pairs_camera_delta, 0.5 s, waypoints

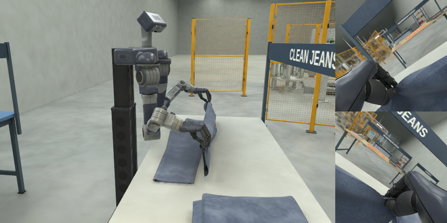R 170 138 1204, 53 84 13, 83 -49 -25, 0, tips 16 38 124, 22 51 126, 3 48 126, -12 48 122, -27 49 109. L 308 -79 2065, 53 84 12, -83 49 25, 0, tips 16 -38 124, 22 -52 126, 4 -51 126, -12 -47 122, -27 -49 109. Base. Camera 616, 0 -97 -25

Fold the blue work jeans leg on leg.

R: position x=-35 y=+6 z=+6 rotation rx=-1.2 ry=+1.4 rz=-5.6 thumb thumb_x=+6 thumb_y=+42 thumb_z=-25 index index_x=-4 index_y=-28 index_z=-15 middle middle_x=+2 middle_y=-14 middle_z=-8 ring ring_x=+0 ring_y=+0 ring_z=+0 little little_x=+0 little_y=+1 little_z=+0 | L: position x=-31 y=+5 z=+7 rotation rx=-0.5 ry=+1.7 rz=-5.7 thumb thumb_x=+6 thumb_y=-41 thumb_z=-25 index index_x=-4 index_y=+28 index_z=-15 middle middle_x=+2 middle_y=+15 middle_z=-9 ring ring_x=+0 ring_y=+0 ring_z=+0 little little_x=+0 little_y=-1 little_z=+0 | base forward=+0 left=+0 turn_left=+0.0
